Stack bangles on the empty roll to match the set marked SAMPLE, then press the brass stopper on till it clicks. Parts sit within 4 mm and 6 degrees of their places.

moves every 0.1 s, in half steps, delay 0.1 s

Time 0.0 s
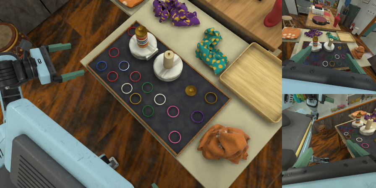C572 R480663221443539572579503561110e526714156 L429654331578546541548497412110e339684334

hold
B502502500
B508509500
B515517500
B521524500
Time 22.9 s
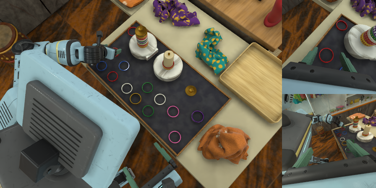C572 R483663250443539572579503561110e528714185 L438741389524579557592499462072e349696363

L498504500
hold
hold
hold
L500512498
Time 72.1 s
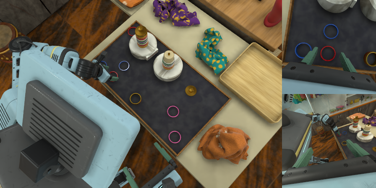C572 R483663250443539572579503561110e528714185 L438743353531592526564500423072e348692365

L500502500
hold
L500500500
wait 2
L500512500
L500524500
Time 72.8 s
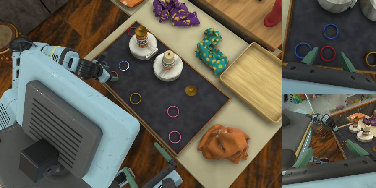C572 R483663250443539572579503561110e528714185 L438743353531592526564500423072e348692365

L500526498
L500522500
L500518500
L500512500e502498502
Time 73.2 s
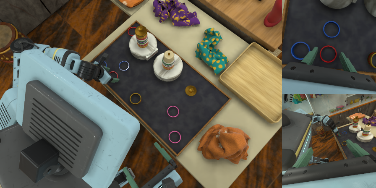C572 R483663250443539572579503561110e528714185 L438748353531592526564500423072e348694364

L500506500
hold
hold
L500500500500500500478
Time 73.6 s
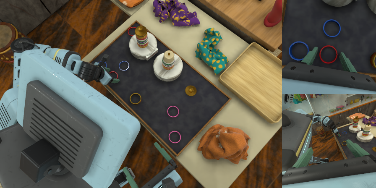C572 R483663250443539572579503561110e528714185 L438750353531592526564500423072e348694364

hold
hold
hold
hold
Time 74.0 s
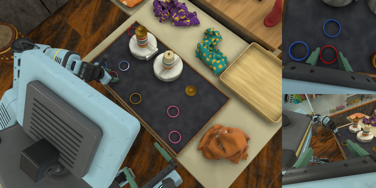C572 R483663250443539572579503561110e528714185 L438750353531592526564500423057e348694364

hold
L500488500500500500490
L502476500
L513464502
L527456501500502500500
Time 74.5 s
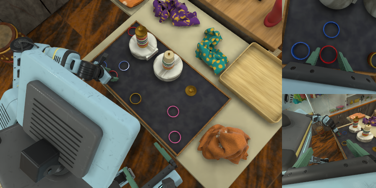C572 R483663250443539572579503561110e528714185 L439745353531592526564500423057e350693365

L547448503500504502500
L566440506500508502500
L577436508500510500500
L579438508500512500500
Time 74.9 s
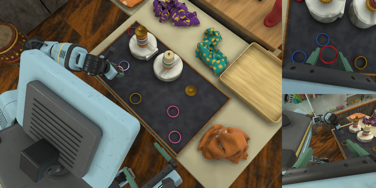C572 R483663250443539572579503561110e528714185 L452732354531592524560500420057e365699368

L579440508500514500500
L581444507500514500500e589492508
L585448509500514498500
L587448510500514498500
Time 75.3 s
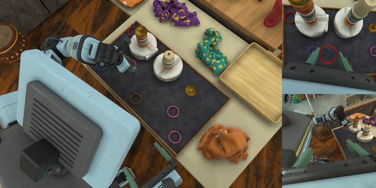C572 R483663250443539572579503561110e528714185 L468721356533592520552500415057e381699369

L587452510502514500500
L590456512502514500500
L592460513500512500500
L592464513500512498500
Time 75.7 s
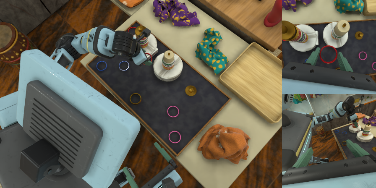C572 R483663250443539572579503561110e528714185 L491710359535592516542500409057e405693367

L590472514502510498500
L584482515502508498500
L567492512
L551502511
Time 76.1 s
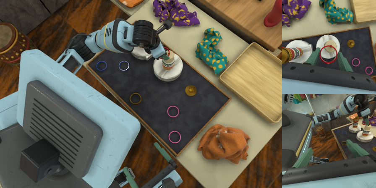C572 R483663250443539572579503561110e528714185 L507706361536592514536500407057e417689363

L528512507
L509516502
L500512502
hold
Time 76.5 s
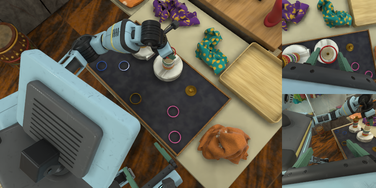C572 R483663250443539572579503561110e528714185 L512708362537592514536500407057e422688360

hold
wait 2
L498508502
L498520502
L498532502
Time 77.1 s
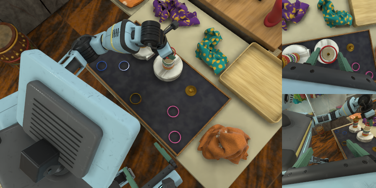C572 R483663250443539572579503561110e528714185 L512710363537592514536500407057e422689361

L500538500
L500542500
L500542502
L500528502
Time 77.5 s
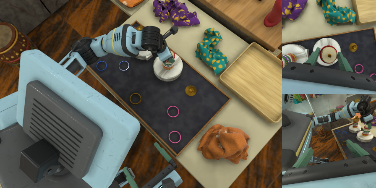C572 R483663250443539572579503561110e528714185 L512719362537592514536500407057e420694360

L500514502500500500515
hold
hold
hold
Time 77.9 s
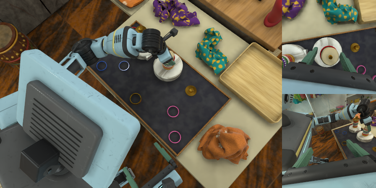C572 R483663250443539572579503561110e528714185 L512721363537592514536500407072e420695360

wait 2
L495488497
L487476496
L472460503
L457448510
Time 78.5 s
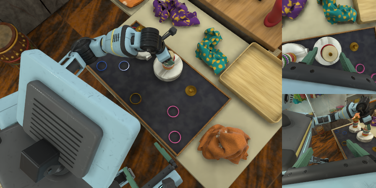C572 R483663250443539572579503561110e528714185 L509716363537592514536500407072e418693362

L439440520500504500500
L426440528500510500500
L421446537500516498500
L421454547500520498500
